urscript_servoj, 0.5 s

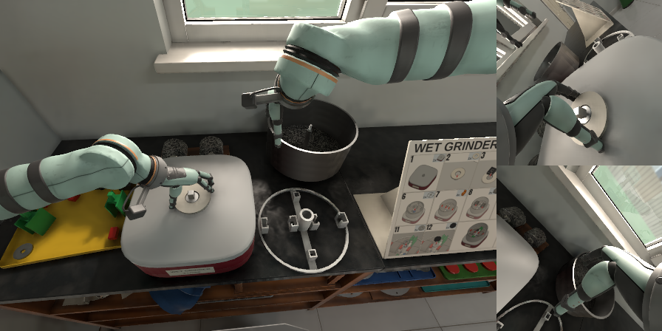R joints 118 60 -93 115 -130 83 -118, 512 -96 271, -1 0 -100, 100 0 -1, 81, tips 13 -10 103, 18 89 104, 3 90 105. L joints 63 62 -58 120 89 -60 21, 450 96 120, 4 -2 -100, -42 91 -4, 81, tips 12 12 103, 17 -86 105, 3 -87 105. Torso joints 220. Base. Camera 156 -7 560, 65 -7 -75, -8 -100 1
servoj([2.0621, 1.0407, -1.6249, 2.0054, -2.2683, 1.4555, -2.0616]) # right
rq_move(0) # right
set_thumb([0.013, -0.010, 0.103]) # right
set_index([0.018, 0.089, 0.104]) # right
set_middle([0.003, 0.090, 0.105]) # right
servoj([1.0964, 1.0778, -1.0068, 2.0892, 1.5458, -1.0524, 0.3659]) # left
rq_move(0) # left
set_thumb([0.012, 0.012, 0.103]) # left
set_index([0.017, -0.086, 0.105]) # left
set_middle([0.003, -0.087, 0.105]) # left
set_torso([0.220])
set_base([0.000, 0.000, 0.0000])

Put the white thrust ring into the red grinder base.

servoj([2.0640, 1.0422, -1.6243, 2.0085, -2.2684, 1.4572, -2.0607]) # right
servoj([1.1345, 1.0994, -0.9956, 2.1071, 1.5967, -1.0763, 0.3840]) # left
set_thumb([0.013, 0.015, 0.101]) # left
set_index([0.017, -0.093, 0.102]) # left
set_middle([0.003, -0.093, 0.104]) # left
set_base([0.000, 0.000, 0.0001])
